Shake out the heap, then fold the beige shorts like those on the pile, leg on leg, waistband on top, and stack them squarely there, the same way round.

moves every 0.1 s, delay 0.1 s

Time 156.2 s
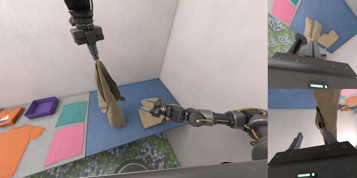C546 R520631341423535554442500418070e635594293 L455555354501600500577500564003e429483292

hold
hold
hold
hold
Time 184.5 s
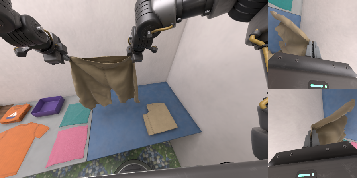C546 R501566381483571569517571431003e566494314 L416557360483571568483430569003e381495277

R519500480500503499500 L516499489500503500500 B517500514
R518500481500503500500 L516499489501503500500 B517500515
R518499481500503500500 L516500489501503500500e507492499 B517500515
R518499480500503500500 L516500489500503500500e508492499 B517500515
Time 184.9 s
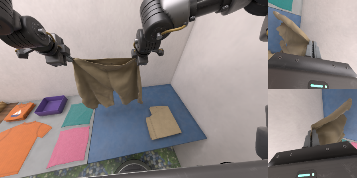C546 R508566373486571569514571431003e571491311 L422557356486571569486430570003e382493277

R518499481500503499500 L516500490e509492500 B517500514
R518500481500503500500 L516499490500503500500e508494500 B516500513
R517500483500503500500 L515499491500503500500 B515500513
R517499483500503500500 L515499491500503500500 B514500512
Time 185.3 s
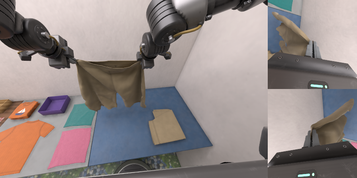C546 R514566366489571570512571430003e575488309 L428557352488571570489429570003e385490277

R515499483500503500500 L514499491500503500500 B513500511
R514499484500503500500 L513500493 B512500510
R513499486 L512500493500502500500 B511500509
R512500488500502500500 L511499495500502500500 B509500508
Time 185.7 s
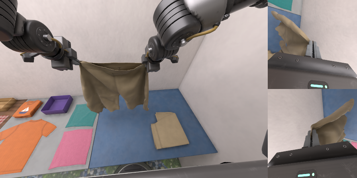C546 R521566360492571570508571430003e578486306 L434557349491571570492430570003e388488277

R511500490500502500500 L510499496500502500500 B508500506
R510499491500502500500 L509499496501502500500 B507500505
R508499492500502499500 L507499497 B505500504
R507499495 L506499499500501500500 B503500503
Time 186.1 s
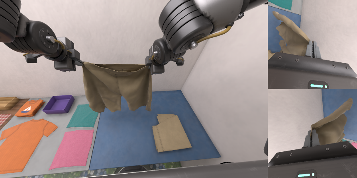C546 R524566356493571570507570429003e580485304 L437557348493571570493430571003e390487277

R505499496 L504499499500501500500
R504499497501501500500 L503499500
R504500498 L503499500
hold
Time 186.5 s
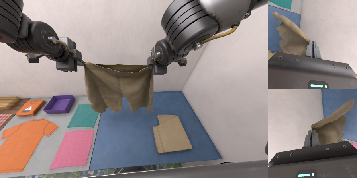C546 R527566355495571570507570429003e581484303 L439557348494571570494430571003e391487278

L501500500
hold
hold
hold
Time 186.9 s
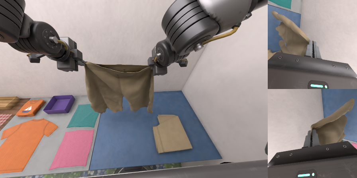C546 R527567355495571571506571430003e581484303 L440557348494571570494429571003e391487279

hold
hold
hold
hold
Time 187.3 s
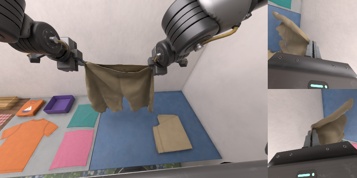C546 R527567355495571571506571430003e581484303 L440557348494571570494429571003e391487279

hold
hold
hold
hold
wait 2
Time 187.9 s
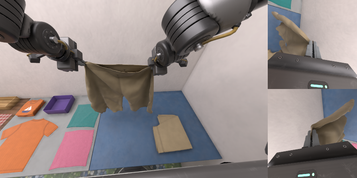C546 R527567355495571571506571430003e581484303 L440557348494571570494429571003e391487279

hold
hold
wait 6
R500496505 L500496505
R497479534 L498478534
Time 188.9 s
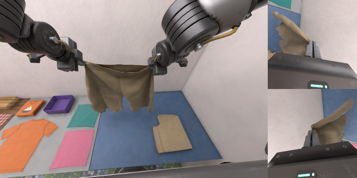C546 R527567355495571571506571430003e581484303 L440557348494571570494429571003e391487279

R495459567e508508507 L496458567e511504514
R497471555e507511510 L496471555
R502515498e502508508 L500515498
R505551445e493505506 L504551445
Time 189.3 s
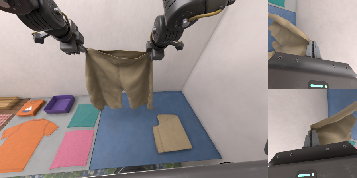C546 R526556372495571570506570429003e583486306 L439547366494572570494430571003e394488283

R502523462 L501523462
R497471518 L497472517
R496448555 L495448554e511496506
R501489523 L500489522e503498501
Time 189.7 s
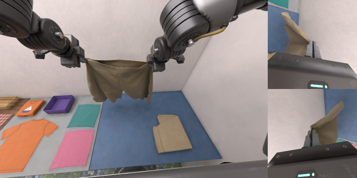C546 R526563365495570571507571430003e583488309 L439554358494570571494429570003e392489284

R506541468e493499500 L505540468e493501495
R505544452e492499500 L504543452e491503495
R499493493 L498493493e500500499
R494447545 L494448544e511496506
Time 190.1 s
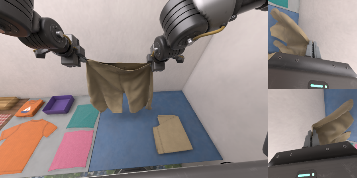C546 R527568359495570571506571430003e582488305 L439559353494571570495429571003e391489280

R497462535 L497463534e507496501
R505510485 L503510484e495497492
R507542443 L506542443e489497486
R505528446 L503529446
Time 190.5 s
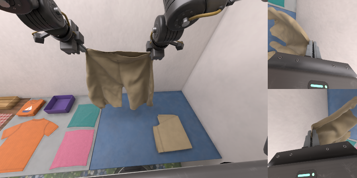C546 R526559368495571570506570429003e584487305 L439549361494571570494430571003e392488281

R500507468 L499508468
L498499489
hold
hold
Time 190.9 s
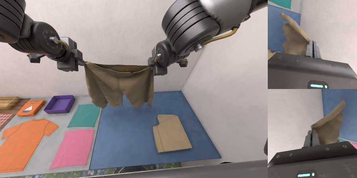C546 R527566355495570571506571430003e582486307 L440557349494570571494429570003e391488281

hold
hold
hold
hold
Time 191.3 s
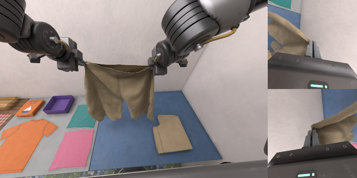C546 R527567355495571570506570429003e581486303 L440558348494571570494430571003e391487278

hold
hold
hold
hold
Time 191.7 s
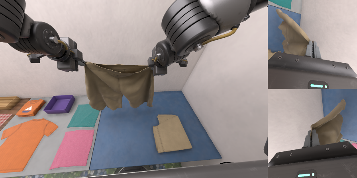C546 R527566355495571571506571430003e582486305 L440557348494571570494429571003e391488280

hold
hold
hold
hold
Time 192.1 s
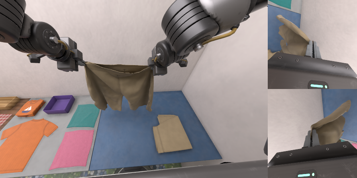C546 R527567355495571571506571430003e582486305 L440557348494571570494429571003e391488279

hold
hold
hold
hold
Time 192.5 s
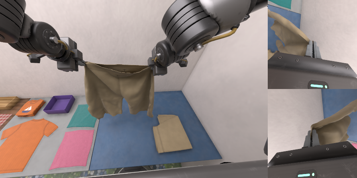C546 R527567355495571571506571430003e582486305 L440557348494571570494430571003e391488279

hold
hold
hold
hold
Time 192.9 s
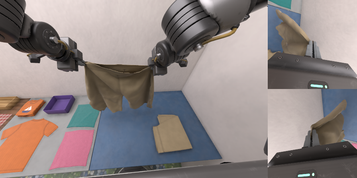C546 R527567355495571571506571430003e582486305 L440557348494571570494429571003e391488279

hold
hold
hold
hold
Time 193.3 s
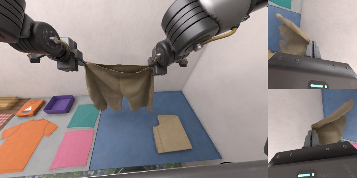C546 R527567355495571571506571430003e582486305 L440557348494571570494429571003e391488279

hold
hold
hold
hold
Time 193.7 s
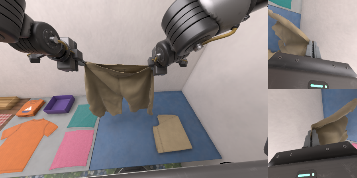C546 R527567355495571571506571430003e582486305 L440557348494571570494429571003e391488279

hold
hold
hold
hold
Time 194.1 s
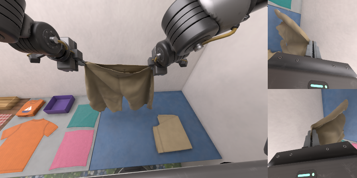C546 R527567355495571571506571430003e582486305 L440557348494571570494429571003e391488279

hold
hold
hold
hold
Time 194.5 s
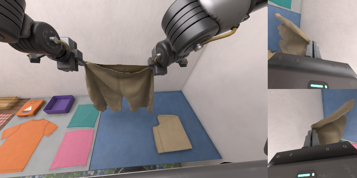C546 R527567355495571571506571430003e582486305 L440557348494571570494429571003e391488279

hold
hold
hold
hold
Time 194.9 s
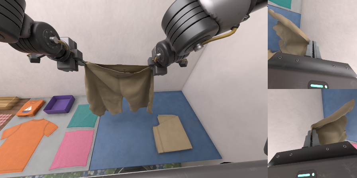C546 R527567355495571571506571430003e582486305 L440557348494571570494429571003e391488279

hold
hold
hold
hold
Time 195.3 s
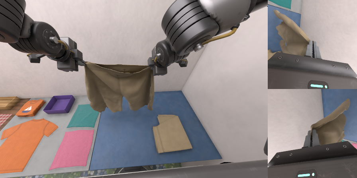C546 R527567355495571571506571430003e582486305 L440557348494571570494429571003e391488279

hold
hold
hold
hold
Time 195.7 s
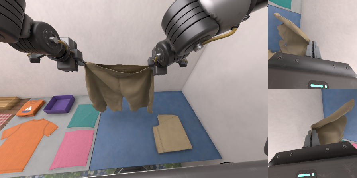C546 R527567355495571571506571430003e582486305 L440557348494571570494429571003e391488279

hold
hold
hold
hold
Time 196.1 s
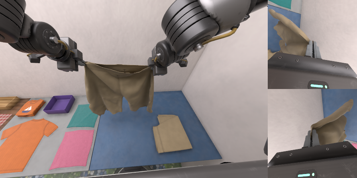C546 R527567355495571571506571430003e582486305 L440557348494571570494429571003e391488279

hold
hold
hold
hold
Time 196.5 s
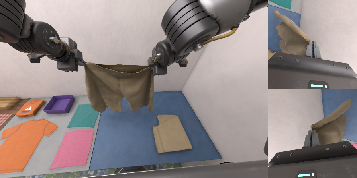C546 R527567355495571571506571430003e582486305 L440557348494571570494429571003e391487279

hold
hold
hold
hold
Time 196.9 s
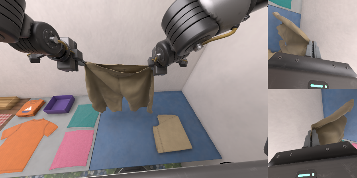C546 R527567355495571571506571430003e582486305 L440557348494571570494429571003e391488279

hold
hold
hold
hold
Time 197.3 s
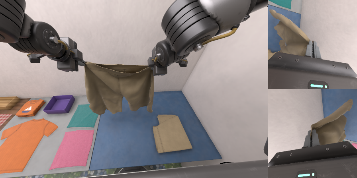C546 R527567355495571571506571430003e582486305 L440557348494571570494429571003e391488279

hold
hold
hold
hold
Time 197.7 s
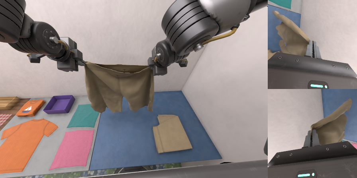C546 R527567355495571571506571430003e582486305 L440557348494571570494429571003e391487279

hold
hold
hold
hold
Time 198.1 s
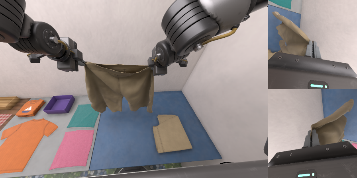C546 R527567355495571571506571430003e582486305 L440557348494571570494429571003e391488279

hold
hold
hold
hold
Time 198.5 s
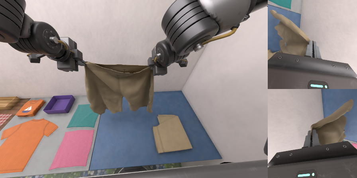C546 R527567355495571571506571430003e582486305 L440557348494571570494429571003e391488279

hold
hold
hold
hold
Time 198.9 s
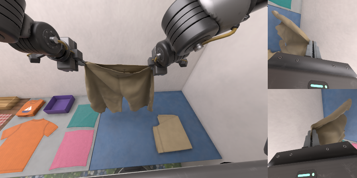C546 R527567355495571571506571430003e582486305 L440557348494571570494429571003e391487279

hold
hold
hold
hold
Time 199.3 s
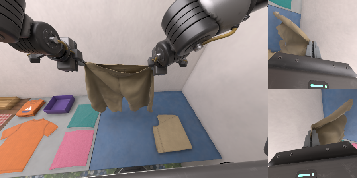C546 R527567355495571571506571430003e582486305 L440557348494571570494429571003e391488279

hold
hold
hold
hold
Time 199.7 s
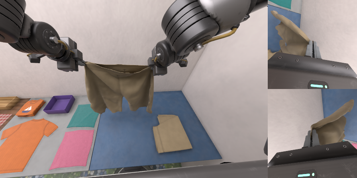C546 R527567355495571571506571430003e582486305 L440557348494571570494429571003e391488279

hold
hold
hold
hold
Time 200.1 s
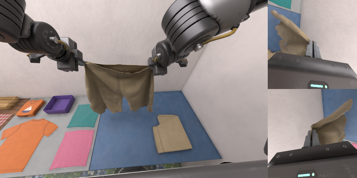C546 R527567355495571571506571430003e582486305 L440557348494571570494429571003e391488279

hold
hold
hold
hold
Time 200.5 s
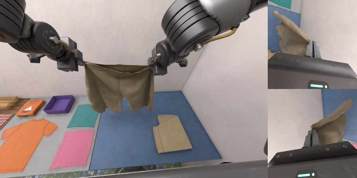C546 R527567355495571571506571430003e582486305 L440557348494571570494429571003e391488279

hold
hold
hold
hold
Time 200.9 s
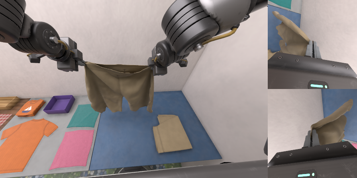C546 R527567355495571571506571430003e582486305 L440557348494571570494429571003e391488279

hold
hold
hold
hold
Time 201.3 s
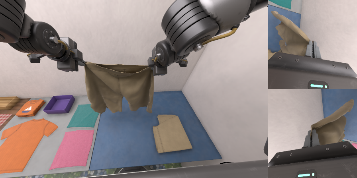C546 R527567355495571571506571430003e582486305 L440557348494571570494429571003e391488279

hold
hold
hold
hold
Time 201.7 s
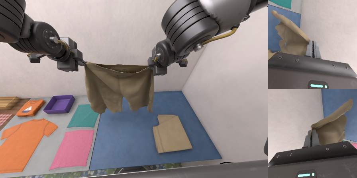C546 R527567355495571571506571430003e582486305 L440557348494571570494429571003e391488279

hold
hold
hold
hold
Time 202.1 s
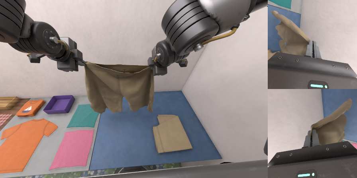C546 R527567355495571571506571430003e582486305 L440557348494571570494429571003e391488279

hold
hold
hold
hold
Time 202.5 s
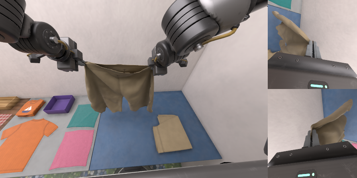C546 R527567355495571571506571430003e582486305 L440557348494571570494429571003e391488279

hold
hold
hold
hold
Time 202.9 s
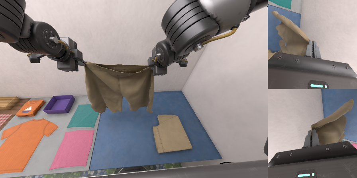C546 R527567355495571571506571430003e582486305 L440557348494571570494429571003e391488279

hold
hold
hold
hold
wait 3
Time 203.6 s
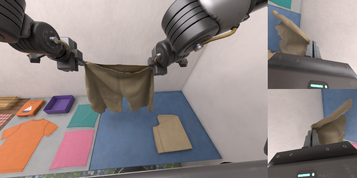C546 R527567355495571571506571430003e582486305 L440557348494571570494429571003e391488279

hold
hold
hold
hold
R501500503 L500499503
